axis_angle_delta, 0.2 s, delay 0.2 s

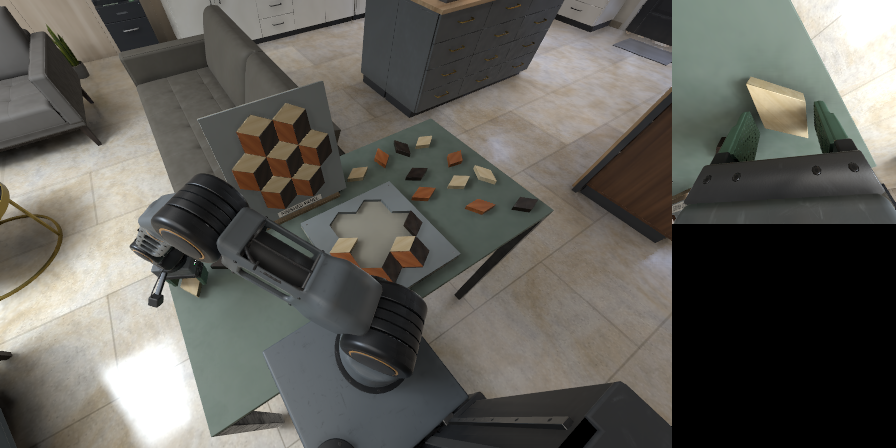R 499 301 867, 0 0 -100, 47 88 0, 68. Base. Camera 1 128 1600, 48 -31 -82, -54 -84 0

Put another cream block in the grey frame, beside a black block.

position: 0.0 0.0 -0.1; gripper: 4.8
base: 0.0 0.0 0.0
